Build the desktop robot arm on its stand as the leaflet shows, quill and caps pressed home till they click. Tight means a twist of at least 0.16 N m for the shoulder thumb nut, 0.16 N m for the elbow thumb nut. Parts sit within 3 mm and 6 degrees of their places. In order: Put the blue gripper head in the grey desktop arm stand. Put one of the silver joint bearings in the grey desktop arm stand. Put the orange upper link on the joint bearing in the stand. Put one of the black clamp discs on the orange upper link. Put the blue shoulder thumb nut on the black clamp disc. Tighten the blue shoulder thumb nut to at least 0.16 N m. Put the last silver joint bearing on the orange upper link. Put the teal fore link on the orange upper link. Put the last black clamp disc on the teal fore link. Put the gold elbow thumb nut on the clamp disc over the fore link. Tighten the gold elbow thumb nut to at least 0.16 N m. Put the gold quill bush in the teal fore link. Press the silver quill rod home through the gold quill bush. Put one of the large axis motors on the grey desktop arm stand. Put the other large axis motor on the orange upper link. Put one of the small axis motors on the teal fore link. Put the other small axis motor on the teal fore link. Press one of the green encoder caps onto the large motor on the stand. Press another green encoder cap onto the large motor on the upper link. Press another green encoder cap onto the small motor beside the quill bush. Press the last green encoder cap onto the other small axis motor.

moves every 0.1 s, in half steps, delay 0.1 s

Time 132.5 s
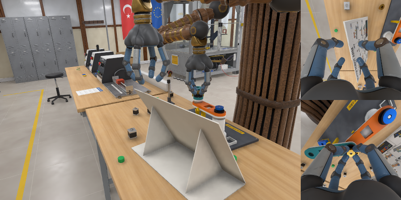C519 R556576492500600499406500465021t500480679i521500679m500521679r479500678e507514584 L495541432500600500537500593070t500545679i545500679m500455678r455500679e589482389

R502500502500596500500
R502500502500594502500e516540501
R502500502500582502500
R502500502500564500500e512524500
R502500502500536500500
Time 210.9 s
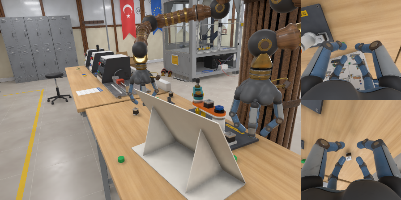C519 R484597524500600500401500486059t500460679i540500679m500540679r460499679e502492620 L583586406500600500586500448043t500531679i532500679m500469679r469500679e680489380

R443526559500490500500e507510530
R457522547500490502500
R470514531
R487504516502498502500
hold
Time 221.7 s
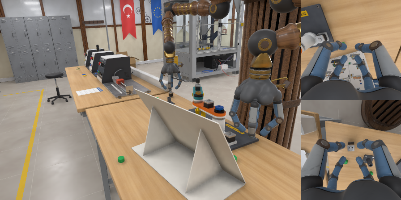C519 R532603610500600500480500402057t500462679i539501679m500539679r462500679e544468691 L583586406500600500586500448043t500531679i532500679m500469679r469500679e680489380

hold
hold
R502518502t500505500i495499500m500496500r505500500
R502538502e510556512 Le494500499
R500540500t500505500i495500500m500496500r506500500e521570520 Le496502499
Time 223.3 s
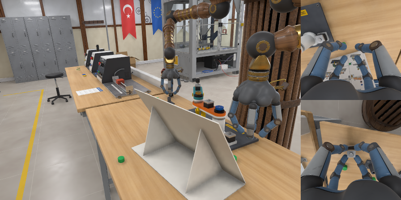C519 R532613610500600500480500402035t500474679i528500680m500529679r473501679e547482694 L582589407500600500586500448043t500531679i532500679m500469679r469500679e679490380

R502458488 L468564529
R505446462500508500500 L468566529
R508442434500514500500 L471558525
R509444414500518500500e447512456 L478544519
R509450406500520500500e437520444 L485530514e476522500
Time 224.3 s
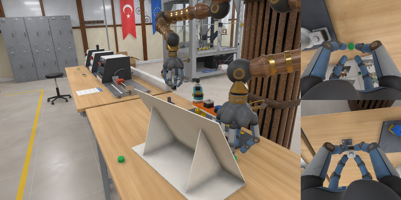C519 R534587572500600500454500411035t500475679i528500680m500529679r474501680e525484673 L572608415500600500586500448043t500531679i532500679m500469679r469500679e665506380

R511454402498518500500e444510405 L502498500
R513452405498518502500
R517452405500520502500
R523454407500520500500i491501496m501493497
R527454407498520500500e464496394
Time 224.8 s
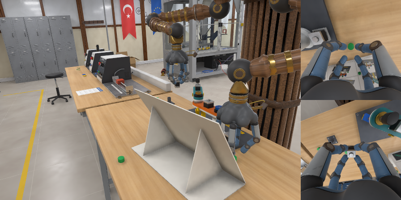C519 R537574545500600501438500421035t500475679i528500680m500529679r474501680e509487646 L572608415500600500586500448043t500531679i532500679m500469679r469500679e665506380

R532454410498520500500
R542452414498520500500
R551454418498520500500
R558460423498518500500e489490390
R559476429500518502500
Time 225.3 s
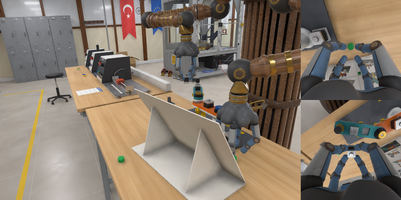C519 R547562520500600500424500435035t500475679i528501680m500529679r474501680e501487616 L572608415500600500586500448043t500531679i532500679m500469679r469500679e665506380

R556496439500516500500
R542526457498510500500
R527546474498506500500
R512548490498504500500
R504538499e505524497
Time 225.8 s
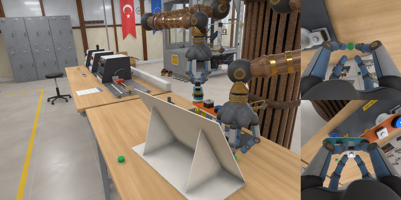C519 R558567506500600501417500444035t500475679i528501680m500529679r474501680e501490593 L572608415500600500586500448043t500531679i532500679m500469679r469500679e665507380

R501522504e501508504
hold
hold
hold
R501498504498502500500
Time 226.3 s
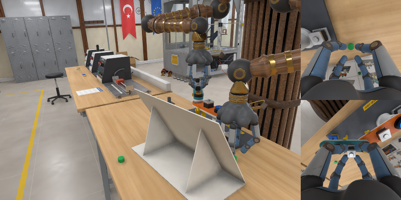C519 R558571506500600500417500444035t500475679i528501680m500529679r474501680e501493593 L572608415500600500586500448043t500531679i532500679m500469679r469500679e665506380

R503500507498504498500
R503504505498502498500i491502496m499493497r510500495
R504504503
R502504502
R502504502
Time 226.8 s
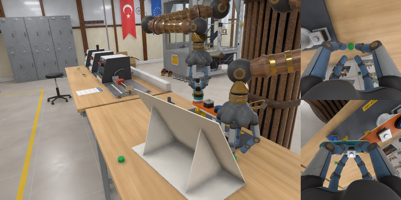C519 R559573507501600499416500445035t500475679i528501680m500530679r474501679e501494594 L572608415500600500586500448043t500531679i532500679m500469679r469500679e665506380

hold
R502500502
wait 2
R502500502
R502504502
R502510502
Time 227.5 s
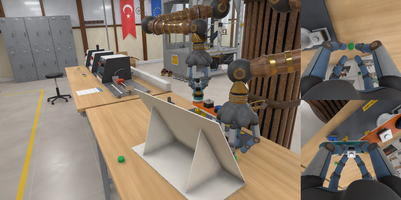C519 R559573507501600499416500445035t500475679i528501680m499530679r474501679e501495594 L572608415500600500586500448043t500531679i532500679m500469679r469500679e665506380

R502510502
R502508502
R502504502
hold
Ri491500496m501494497r510501495
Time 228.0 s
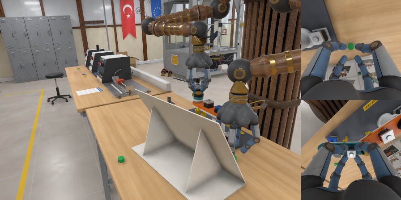C519 R559576507501600499416500445035t500475679i528501680m499530679r474501679e501496594 L572608415500600500586500448043t500531679i532500679m500469679r469500679e665506380

hold
R502500502t500503498i493500497m501495498r508501497 L502502502t500497500i497500500m500502500r503500500
Rt500501499i498500499m500498499r503500499 L500518502t500495500i495500500m500504500r505500500
Rt500499500i501500500m499500500r499500500 L500534502t500495500i495500500m500505500r505500500
Rt500499500i501500500m500501500r499500500 L502538502t500495500i495500500m500505500r505500500
Rt500498500i502500500m500502500r498500500 L502530502t500495500i495500500m500505500r505500500
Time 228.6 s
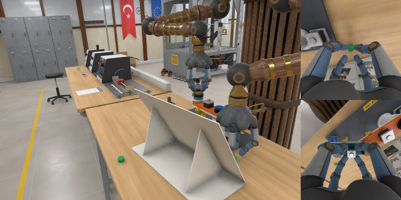C519 R559576507501600499416500445036t500474679i529501680m500531679r473501680e502496594 L572612415500600500586500448036t500527679i528500679m500472679r473500679e664509380

Rt500497500i502500500m500503500r498500500 L502520502t500495500i495500500m500505500r505500500
Rt500493500i505500500m500506500r494500500 L502512502t500495500i494500500m500505500r506500500
Rt500493500i505500499m500505500r494499499 Lt500495500i494500500m500505500r506500500
Ri503499499m500502500 L500500502t500495500i494500500m500505500r506500500
Rm501499500r498499500 Lt500498499i496500498m500503499r504500498
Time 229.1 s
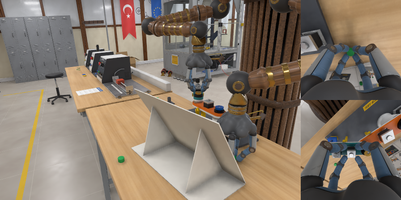C519 R559576507501600499416500445049t500467679i533501679m499536679r467501679e502497594 L572618415500600500586500448022t500520679i521500680m500478679r479500680e664512381

Lt500495497i492500495m500507496r508500495
R500496502t500503500i497500500m500497500r502500500 Lt500492495i488500492m500511493r512500492
R499476504t500502499i497500499m500497499r503500499 L502498502t500492495i487500493m500512493
R497456506t500506498i493500497m500493497r508500497 L502494502
R487450514t500501500i499500500m500499500r501500500e493466517 L502488502i488500494
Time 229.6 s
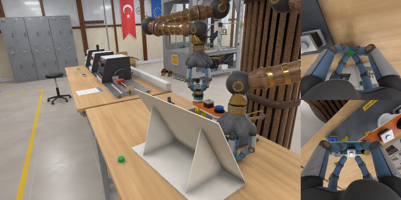C519 R559574507501600499416500445046t500467679i532500679m500534679r467500679e501496594 L572618415500600500586500448020t500519679i520500679m500479678r481500679e664512381

R473452526500498500500t500503499i496500499m500496499r504500499 L502480502m501511494
R454472543500494500500t500499501i502500502m500502502r498500502 L501470504
R437498556500494500500m500501501 L502462511
R430520563500494500500r498500501e504496594 L504452521500496500500
R428536564502494500500 L507444530500494500500
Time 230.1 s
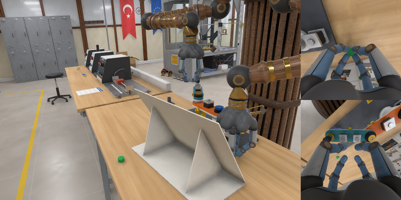C519 R549565515501600499418500443042t500469678i530500679m500531679r469500679e500489609 L572612416500600500586500448020t500519678i520500679m500479678r481500678e664509380

R428544562502494502500 L510446536500494500500
R431548559502492502500 L510452544500492500500
R431550559500494502500e518506572 L511458553502490500500
R430552561500494502500 L512464557502490498500
R430554561500494502500 L512470557500490498500
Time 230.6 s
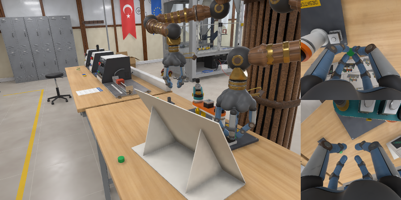C519 R529578532501600499422500437043t500469679i531500679m500532679r469500679e505491633 L574598426499600500589501455020t500519678i520500679m500479678r481500678e666506380

R435556558500494500500 L510478557500490500500e480508498
R437560556500494502500 L510492546500492500500
R440566552502494502500 L510504536500494498500
R452570542e514522525 L507512528
R466568531500498502500e512526514 L505516519500498500500
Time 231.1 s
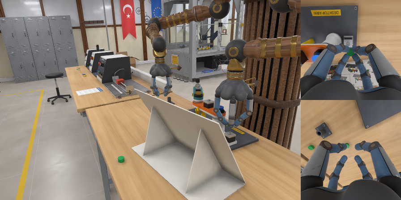C519 R511595548501600500426500433043t500469679i531500679m500532679r469500679e511496648 L577594439500600500593500463019t500519678i520500679m500479678r481500678e662509380

R483556517e507526505 L504518511
R497538508 L503518507
R500518502 L501512504
hold
hold
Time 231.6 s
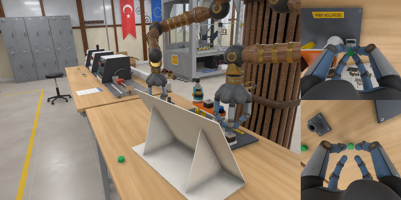C519 R506608552500600500427500432043t500469679i531500679m500532679r469500679e513502650 L578599442500600500593500464019t500519678i520500679m500479678r481500678e661513381

hold
L504506501
L504514499
L502518498
L502518500
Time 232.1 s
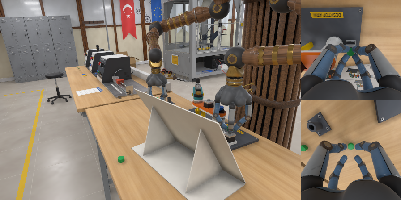C519 R506608552500600500427500432043t500469679i531500679m500532679r469500679e513502650 L578602442500600500593500464019t500519678i520500679m500479678r481500678e661514381

R502500502 L504518503
L502518502
L500518500
L502520500
hold
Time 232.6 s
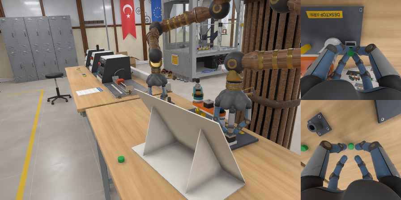C519 R506608552500600500427500432043t500469679i531500679m500532679r469500679e513502650 L578605442500600500593500464019t500519678i520500678m500480678r481500678e662516382

hold
L502508500
L502500500
L502494500
L502490502
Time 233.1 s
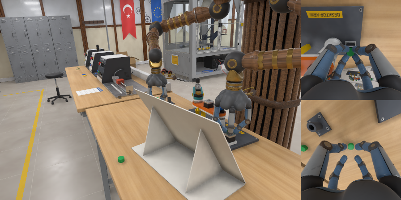C519 R506608552500600500427500432043t500469679i531500679m500532679r469500679e513502650 L578605442500600500593500463020t500519678i520500679m500479678r481500678e662516382

L502494502
L502500502
hold
hold
R502520500t500503500i497500500m500498500r503500500 Lt500495497i491500495m500508496r509500496
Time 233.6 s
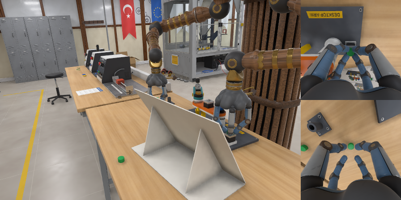C519 R506608552500600500427500432043t500469679i531500679m500532679r469500679e513502650 L578605442500600500593500464020t500519678i520500679m500479678r481500678e662516382

R502538500t500505500i495500500m500495500r505500500 Lt500498499i497500499m500503499r503500499
R502540502i495500500r505500500 Lt500501500i501500500m500499500r499500500
R504530503t500505500i494500500m500495500r505500500 Lt500501500i501500500m500499500
R502520502t500505500i494500500m500495500r505500500 Lt500502500i502500500m500498500r498500500
R502514502t500505500i494500500m500495500r505500500 Lt500502500i502500500m500498500r498500500
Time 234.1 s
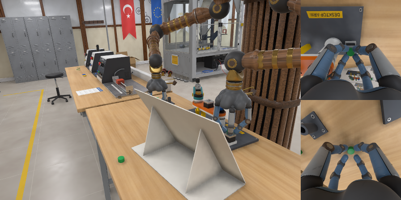C519 R506617552500600500427500432031t500475679i525500679m500526679r474500679e514507649 L578605442500600500593500464023t500521678i522500679m499477678r479500679e662516382

Rt500505500i494500500m500495500r506500500 Lt500505500i505500500m500495500r495500500
Rt500505500i494500500m500495500r506500500 Lt500505500
Rt500505500i494500499m500495500r506500499 Li504500500m500498500r496500500
Rt500501499i497500498m500498499r503500498 Lt500502500
Rt500504498i492500496m500494497r507500496 L500496500t500503500i503500500m501498500r497500500
Rt500507496i488500493m500490494r512500494 L500476502t500505500i505500500m501495500r495500500
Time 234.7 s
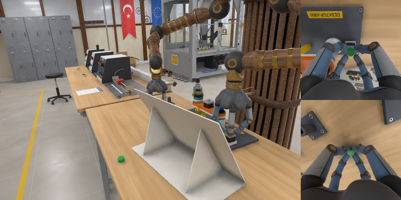C519 R506618552500600500427500432021t500480680i520500680m500521680r479500680e514508649 L578605442500600500593500464033t500526678i527500679m499473678r473500679e662516382

R502496500t500509495i486500492m500488493r514500493 L502452502i504500500
R502488500 L500426502500498500500
R502480500m500489494e494484497 L494406501
R502470500i487499493 L484398499500496500500
R505462497 L472400497500492500500
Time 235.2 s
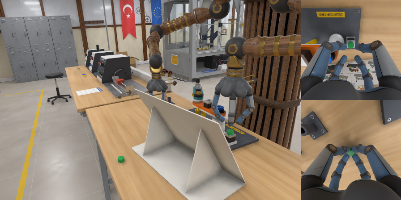C519 R506616552500600500427500432019t500481679i519500679m500520678r480500679e514506649 L577589442500600500593500464043t500531678i531500679m500469678r469500679e661509380

R510450490500498498500 L459404493500488498500
R518440481 L447410491500486498500e436456483
R523438472500498500500 L433422488500484500500e423460488
R528442466 L421432488500480500500e416466491
R531446463500498500500 L413444487500476500500
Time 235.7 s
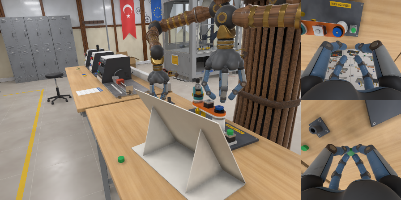C519 R509602547500600500428500431019t500481679i519500679m500520678r480500679e511500647 L565564439500600500597500476043t500531678i531500679m500468678r468500679e647497376

R536450460500496500500e481480458 L407456486500474500500
R539456454500496500500e480482454 L404466483500474500500
R539460452e481486448 L400472482500474502500
R543464451500496498500 L399476484500474502500
R544464449 L401478485498474502500
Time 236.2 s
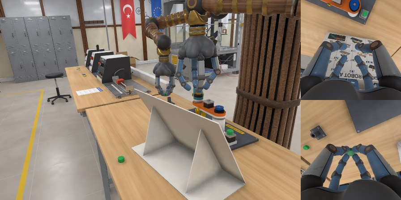C519 R519589535500600500429500429019t500481679i519500679m500520678r480500679e506494636 L538553435501600501600499500043t500531678i531500679m500468678r468500679e624491377

R544466449500496500500 L401478485497472504500e420480518
R542468448500496500500 L401478485499472504500
R544470449498496500500e489492437 L402476483500474502500
R544470449498496500500 L402478483498474502500
R544468449 L399480484497474504500e419482534
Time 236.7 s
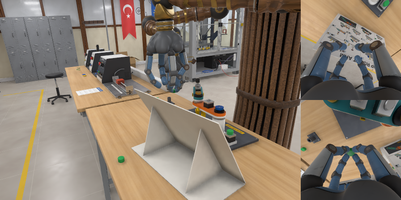C519 R530580520500600500432500427019t500481679i519500679m500520678r480500679e502492618 L510547430501600501597499525043t500531678i531500679m500468678r468500679e602486382

R544470449500496500500 L399484484497472504500e422482537
R544472447500496500500 L400494482498472502500e421490543
R544472447500496500500 L404508483498474502500e423502547
R544470447 L413524485497476504500e429506546
R544470449498496500500 L425540487497480504500
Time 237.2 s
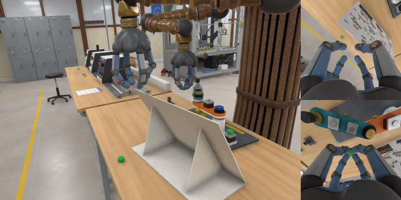C519 R541572504500600501434500424019t500481679i519500679m500520678r480500679e500490599 L482545426501600501587498549043t500531678i531500679m500468678r468500679e581483394

R544472449498496500500 L437558491497484504500
R546474447498496500500 L450578493497486504500
R546478445500496500500e512492431 L467592494497490504500e468546533
R544484447500496500500e516490432 L480602497497494504500e479550527
R544490449e517498436 L492606499e484554524
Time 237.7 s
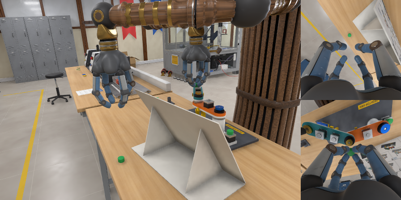C519 R553565489500600500437500422019t500481679i519500679m500520678r480500679e502488579 L466562423501600501579499562043t500531678i531500679m500468678r468500679e569491404

R541496450498496500500i488499494r514499493e519504440 L500608502e488556522
R533508461 L502608502498500502500e494554523
R525520474498498500500 L504606503
R517528483 L504600503
R512528490 L502588502
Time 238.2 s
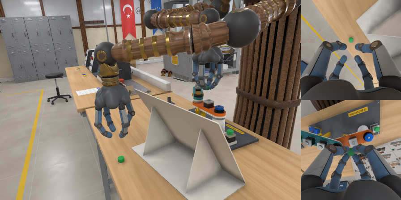C519 R562566476500600500439500421019t500481679i519500679m500520678r480500679e507488564 L464592423501600501578499563043t500531678i531500679m500468678r468500679e567505410

R509526495 L504566501
R504524499 L504542503e495520517
R504514503 L504520503e492508513
hold
hold
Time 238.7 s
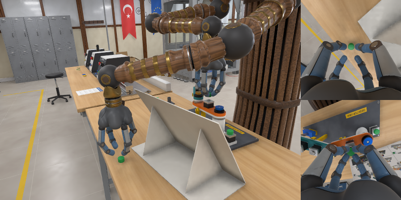C519 R564573474500600500439500420019t500481679i519500679m500520678r480500679e508493561 L464608423500600500578500563043t500531678i531500679m500468678r468500679e566513414

hold
R502506502
R504516503500498502500
R504520503
R502518502
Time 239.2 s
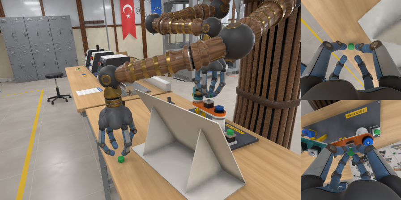C519 R564575474500600500440500420019t500481679i519500679m500520678r480500679e509494561 L464608423500600500578500563043t500531678i531500679m500468678r468500679e566513414

R501518504e500504502
R501518504
R502516502
R502522502
Ri487500493r513500493
